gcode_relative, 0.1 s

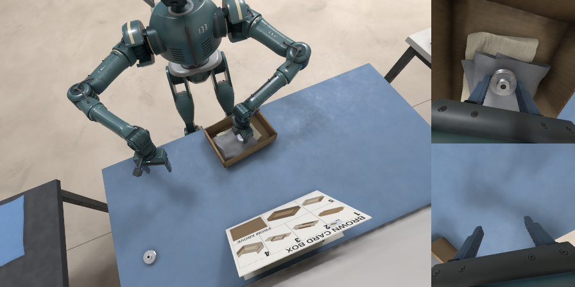R 552 -258 932, 18 -4 -98, -20 -98 0, 80. L 447 123 813, 0 -1 -100, 97 26 0, 49. Base. Camera 907 -5 1776, -43 0 -90, 23 97 -11

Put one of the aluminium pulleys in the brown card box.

T2 G91 G1 X0.0 Y0.0 Z-1.7 A0.0 B0.0 C0.0 S44.7
